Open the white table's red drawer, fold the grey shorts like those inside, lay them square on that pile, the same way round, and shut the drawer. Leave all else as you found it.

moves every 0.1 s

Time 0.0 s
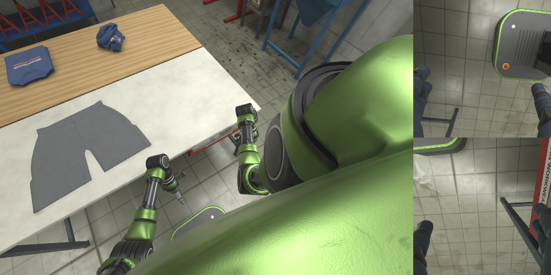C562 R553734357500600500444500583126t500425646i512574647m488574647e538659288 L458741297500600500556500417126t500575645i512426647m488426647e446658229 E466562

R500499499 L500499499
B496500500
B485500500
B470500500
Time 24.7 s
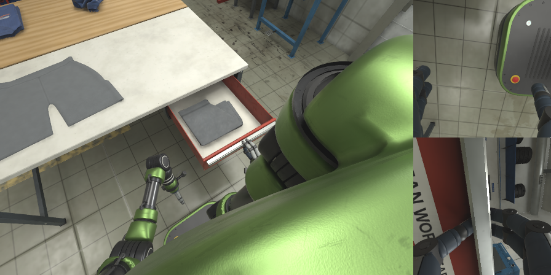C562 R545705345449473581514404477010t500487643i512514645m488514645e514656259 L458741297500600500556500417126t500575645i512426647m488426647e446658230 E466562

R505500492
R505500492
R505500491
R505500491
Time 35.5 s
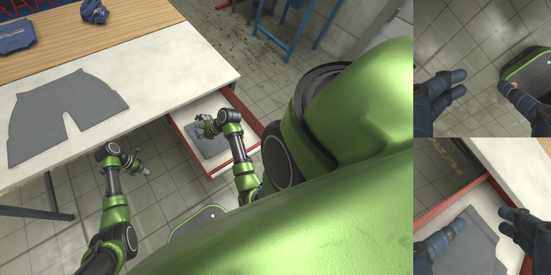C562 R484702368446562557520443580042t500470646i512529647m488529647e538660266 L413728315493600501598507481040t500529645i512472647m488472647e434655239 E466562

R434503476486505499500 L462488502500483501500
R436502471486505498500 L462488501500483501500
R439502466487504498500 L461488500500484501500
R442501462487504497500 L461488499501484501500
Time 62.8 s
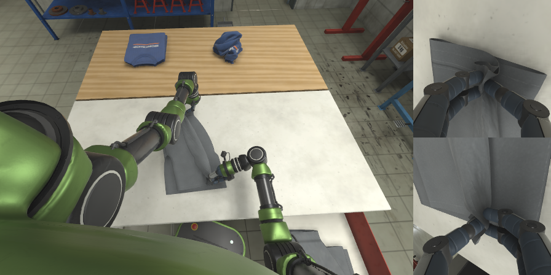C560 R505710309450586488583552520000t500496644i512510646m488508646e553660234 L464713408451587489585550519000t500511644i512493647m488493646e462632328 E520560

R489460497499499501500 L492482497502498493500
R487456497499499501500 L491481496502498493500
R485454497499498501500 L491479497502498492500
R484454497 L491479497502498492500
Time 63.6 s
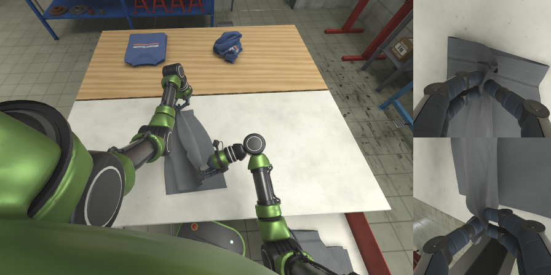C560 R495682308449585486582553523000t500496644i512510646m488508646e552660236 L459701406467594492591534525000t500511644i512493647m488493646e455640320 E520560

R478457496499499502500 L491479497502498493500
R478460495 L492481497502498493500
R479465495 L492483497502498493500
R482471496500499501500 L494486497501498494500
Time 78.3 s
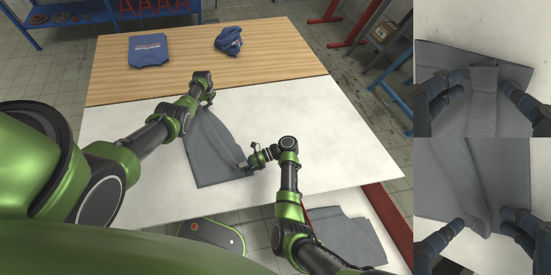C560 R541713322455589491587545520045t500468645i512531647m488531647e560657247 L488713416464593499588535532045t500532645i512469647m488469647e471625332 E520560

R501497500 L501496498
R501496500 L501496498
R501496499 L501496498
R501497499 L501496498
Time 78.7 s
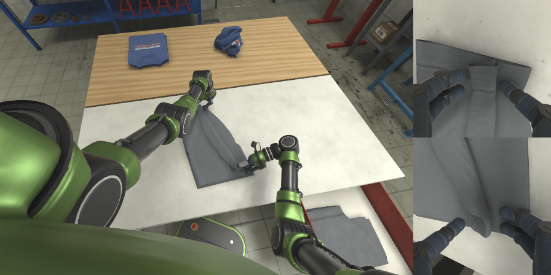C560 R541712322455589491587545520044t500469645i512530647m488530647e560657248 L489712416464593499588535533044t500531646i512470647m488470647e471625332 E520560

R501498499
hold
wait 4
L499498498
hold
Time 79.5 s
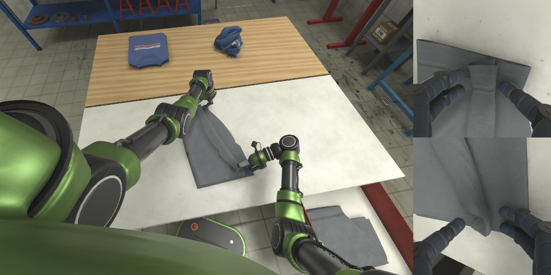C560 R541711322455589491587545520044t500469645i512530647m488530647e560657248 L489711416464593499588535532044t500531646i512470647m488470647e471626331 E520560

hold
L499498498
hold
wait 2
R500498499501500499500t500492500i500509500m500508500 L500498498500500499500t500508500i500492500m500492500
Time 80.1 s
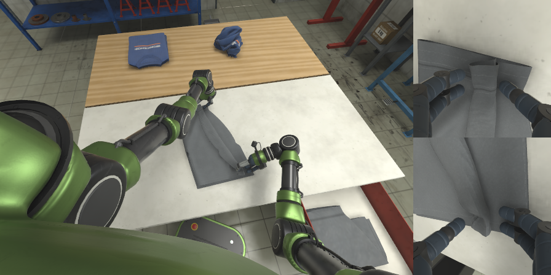C560 R541711322455589491587545520044t500469645i512530647m488530647e560657248 L489711416464593499588535532044t500531646i512470647m488470647e471626331 E520560

R499497499501499497500t500483500i500517500m500516500 L500497497500500498500t500517500i500483500m500484500
R498495499502499495500m500516500 L500495497500499496500m500484500
R497494499502498493500 L500494496500499495500
R497493500503498491500 L500492495501499493500
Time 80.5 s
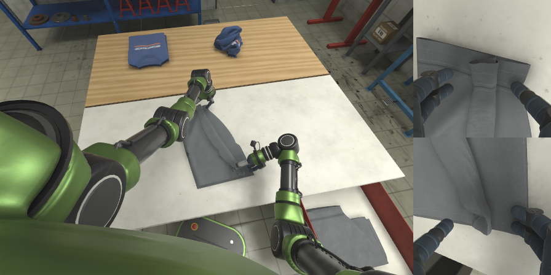C560 R541710322461592492589540522076t500453646i512546647m488546647e559658247 L489710415467595498589531533076t500547646i512454647m488454647e469628330 E520560

R496494500503497490500 L501493494501499492500
R495495501503497489500 L501495493501499491500
R495497501503497489500 L501496493501498491500
R494498503503497489500 L501498492501498491500
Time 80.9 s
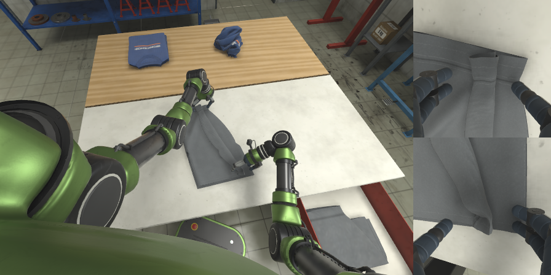C560 R540709323472596494592528526077t500452645i512547647m488547647e558658245 L490709413477597499591522535077t500548646i512454647m488453647e466633325 E520560

R494500504503497489500 L501499490500498491500
R493500505503497489500 L502500490500499490500
R493501506503497489500 L502501489501499490500
R493502506503497489500 L502501489501499491500
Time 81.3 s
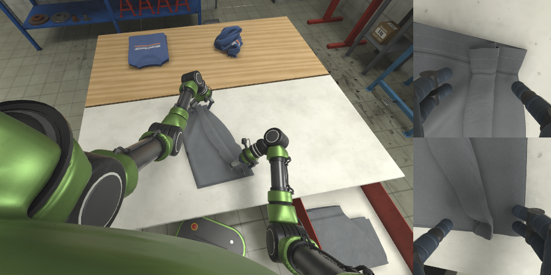C560 R538709325485599496594516530077t500452645i512547647m488547647e556658246 L490709410487599499592512536077t500548646i512454647m488453647e464638321 E520560

R494503505503497489500 L502502489501499491500
R496505504503497490500 L503504489500499492500
R498507503503497492500 L503506490500499493500
R499510502502498494500 L504508491500499495500
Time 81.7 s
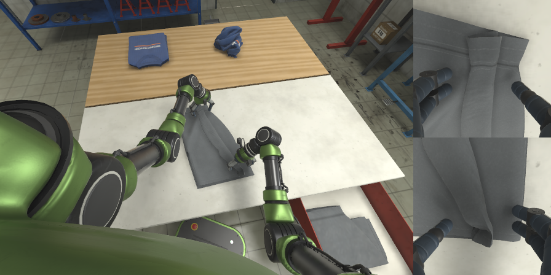C560 R537711327495600499594505534077t500452645i512547647m488547647e555658247 L492711407496600499593504537077t500548646i512454647m488453647e461641317 E520560

R499511501502498495500 L504509492501499496500
R499510501501499496500 L503508493
R499508500 L502507494500500498500
R500505500
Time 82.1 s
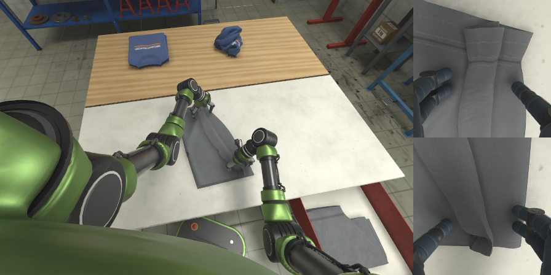C560 R537714327500600500594500535077t500452645i512547647m488547647e554658247 L493714406499600500593501538077t500548646i512454647m488453647e461643315 E520560

L501501498500500499500
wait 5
L501499499
hold
hold
R502500499501500499500 L502499499
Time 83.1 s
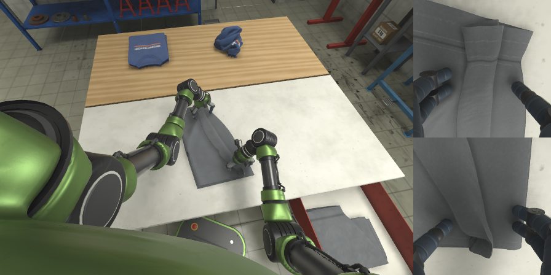C560 R537715327500600500594500535077t500452645i512547647m488547647e554658247 L493714406500600500593500538077t500548646i512454647m488453647e461643315 E520560

R503499499 L504499499501500499500
R506499500501500498500 L507499499501500498500
R509498502501500497500 L510498499501500497500
R511498503501500496500 L512498499501499497500
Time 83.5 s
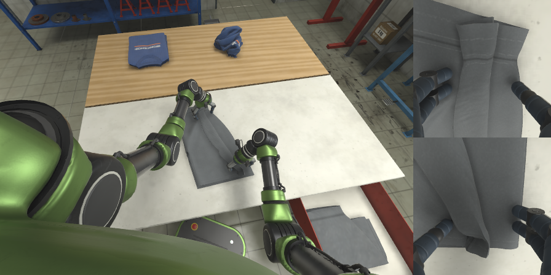C560 R539715328502600501594498535078t500452645i512547647m488547647e554658247 L495714406501600501592499538077t500548646i512454647m488453647e461643315 E520560

R513497503501499496500 L514498499502499496500
R513498503501499496500 L515498499502500496500
R514498503502500497500 L516499499502500496500
R513499504501500498500 L516499499m500501500
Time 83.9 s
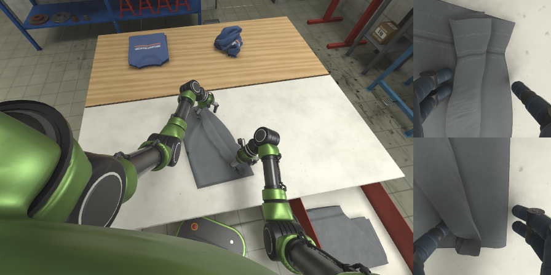C560 R542714329505600502593494535078t500452645i512547647m488547647e554658247 L499714406505600502592495538078t500548646i512454647m488452647e462643314 E520560

R513499504 L516499498
R513499504 L517499498
R513499504 L517499498m500502500
R513499504 L516499498
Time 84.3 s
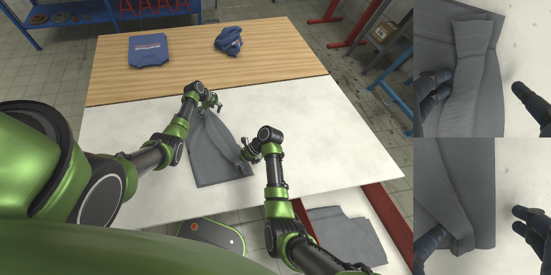C560 R546714331506600502593493535078t500452645i512547647m488547647e555657249 L504714406507600503592493538078t500548646i512453647m488452647e464643315 E520560

R512500504 L516499497
R512500504 L516499497
R511500505 L516499497
R510499505 L515499497m500503500
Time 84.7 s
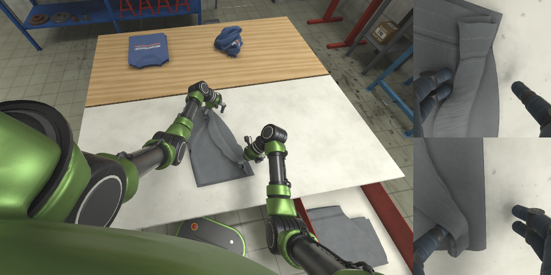C560 R551714332506600502593493535078t500452645i512547647m488547647e556657251 L510714405506600503592493538078t500548646i512453647m488452647e466642315 E520560

R509499504 L514499496
R508499503 L511499497
L508499497
R503499501 L505499498
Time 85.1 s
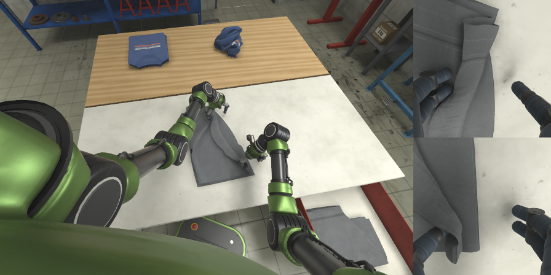C560 R553714334506600502593493535078t500452645i512547647m488547647e557656252 L514714404506600503592493538077t500548646i512453647m488453647e468642315 E520560

hold
hold
hold
R500500499
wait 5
Rt500501500i500499500m500499500
R498499498t500505500i500495500m500495500
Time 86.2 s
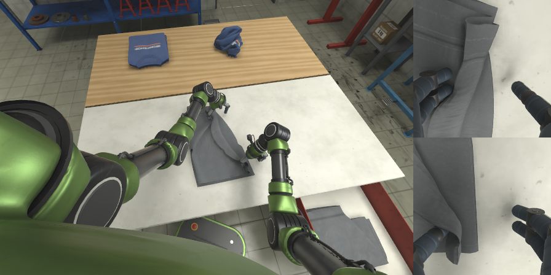C560 R554714334507600502593493535078t500452645i512546647m488547647e557656253 L514714404507600503592493538077t500548646i512453647m488453647e468642315 E520560

R497498497
R496498497500500501500t500505500i500495500m500495500
R496498497t500505500i500495500m500495500
R496499497t500505500i500495500m500495500
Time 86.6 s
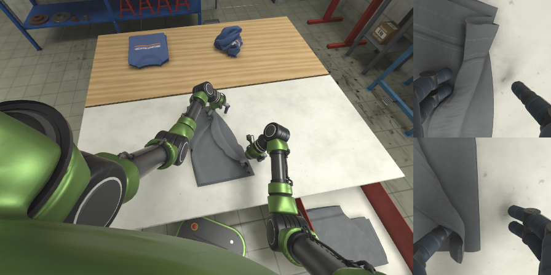C560 R553714334506600502593494535067t500457645i512541647m488541647e557656252 L514714404507600503592493538077t500548646i512453647m488453647e468642315 E520560

R496499497500500501500t500505500i500495500m500495500
R497498498t500505500i500495500m500495500
R497498498t500505500i500495500m500495500
R497498498500500501500t500505500i500495500m500495500
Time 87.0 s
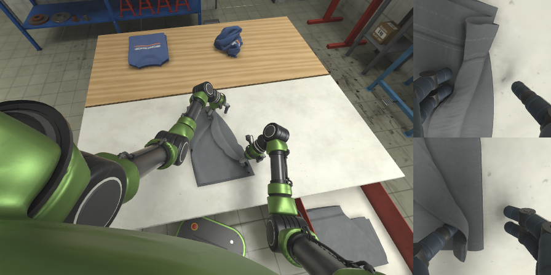C560 R551714333505600502593494535055t500463645i512535647m488536647e557656252 L514714404507600503592493538077t500548646i512453647m488453647e468642315 E520560

R497498497t500505500i500495500m500495500
R497498497t500505500i500495500m500495500
R496498497499500501500t500505500i500495500m500495500
R496498497t500505500i500495500m500495500
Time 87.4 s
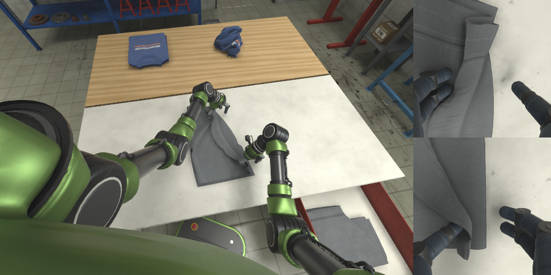C560 R550713332504600502593495535044t500469646i512530647m488530647e557656251 L514714404507600503592493538077t500548646i512453647m488453647e468642315 E520560

R496498498t500505500i500494500m500495500
R497498498500500501500t500505500i500494500m500495500
R497498497t500505500i500495500m500495500
R497498497500500501500t500505500i500494500m500495500
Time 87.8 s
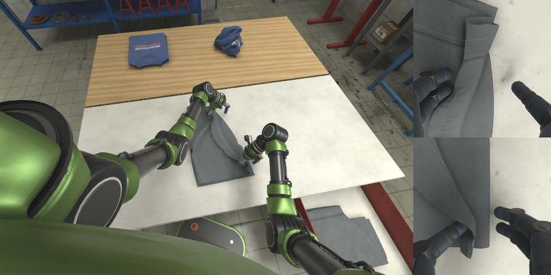C560 R549713332503600501594496535032t500475646i512523647m488525647e556657251 L514714404507600503592493538077t500548646i512453647m488453647e468642315 E520560

R496498497t500505500i500494500m500495500
R496498497500500501500t500505500i500494500m500495500
R496498497t500505500i500494500m500495500
R497498498500500501500t500505500i500494500m500495500
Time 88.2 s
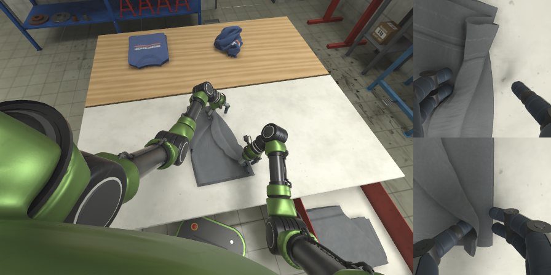C560 R548712331502600501594497535020t500481646i512517647m488519647e556657250 L514714404507600503592493538077t500548646i512453647m488453647e468642315 E520560

R497498498t500505500i500494500m500495500
R497497497499500501500t500505500i500494500m500495500
R496497497t500505500i500494500m500495500
R496497497500500501500t500505500i500494500m500495500
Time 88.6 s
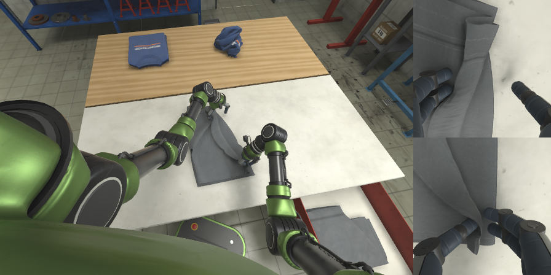C560 R547712331502600501594498535008t500487646i512510647m488513647e556657250 L514714404507600503592493538077t500548646i512453647m488453647e468642315 E520560

R496498497500500501500t500505500i500494500m500495500 Lm500502501
Rt500505500i500494500m500495500
R498498498t500505500i500494500m500495500
Rt500506500i500495499m500495500 Lm500502500
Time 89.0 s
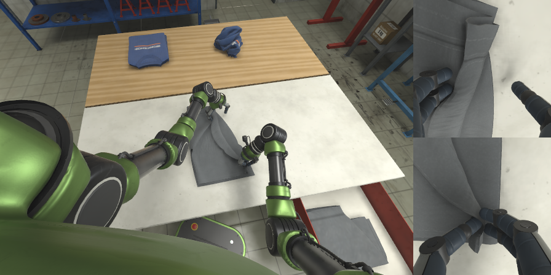C560 R546711330501600501594499535000t500491646i512505648m488508647e556657250 L514714404507600503592493538077t500548646i512453647m488453647e468642315 E520560

Rt500507500m500494500
Rt500503499m500494500
Rt500509496i500491496m500494497
R500500499t500521488i500481491m500484492 Lm500501499
Rt500532480i500473485m500476486
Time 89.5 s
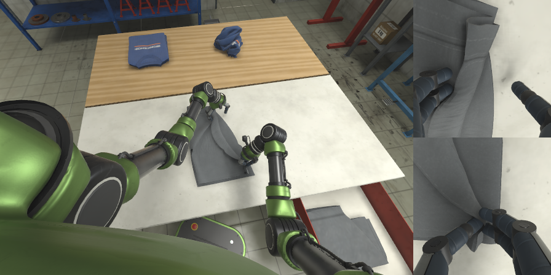C560 R546711330501600500594499535000t500493646i512504648m488505647e556657250 L514714404507600503592493538077t500548646i512453647m488453647e468642315 E520560

Rt500534476i500471482m500473484
Rt500533477i500472483
hold
Rm500475485
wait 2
R500498499 L499496499
R500496499 L499493499500501501500
R499494498501501500500 L497488498
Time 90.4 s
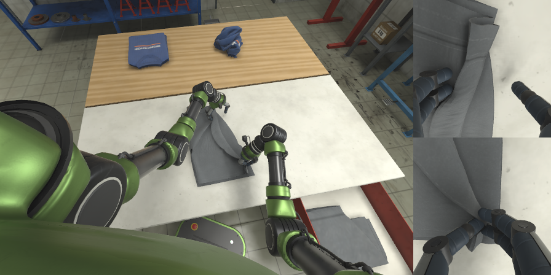C560 R546711330501600500594499535000t500495646i512503648m488504647e556657250 L514713404506600503592493538077t500548646i512453647m488453646e468642315 E520560

R498492498 L496485498499502502500m500501501
R497490497501501500500 L495483498499502502500
R497488497501502500500 L495484497499503502500m500500501
R496486497501503500500 L495486496m500499500
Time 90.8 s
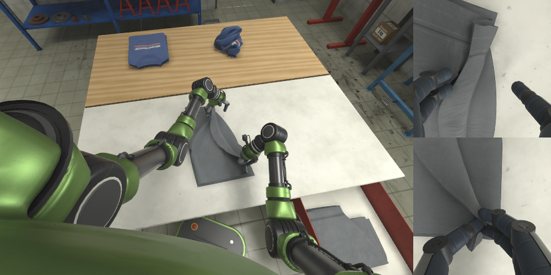C560 R545708330501600501594499534000t500495646i512503648m488504647e556657249 L513708404504600502593495536077t500548646i512453647m488454647e468642315 E520560

R495485497501503501500 L495489494499502502500
R494483497501504501500 L495492491499502502500
R493483497501504501500 L496493487
R492482496501505500500 L498494484500502501500
